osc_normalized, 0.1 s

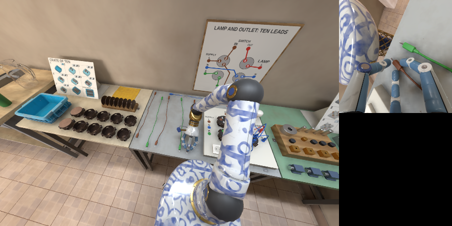R 303 105 22, -67 4 -74, 73 -7 -68, 24, tips 0 -20 146, 18 10 147, -17 10 147. Base. Head 12 52. Camera 14 166 716, 61 12 -78, 20 -98 0

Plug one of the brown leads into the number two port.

[-0.003, 0.001, -0.009, 0.000, 0.000, 0.000, 0.66, 0.000, 0.000, 0.000, 0.000, 0.000, 0.000, 0.000, 0.000, 0.000, 0.000, 0.000, 0.000, 0.000, 0.000]
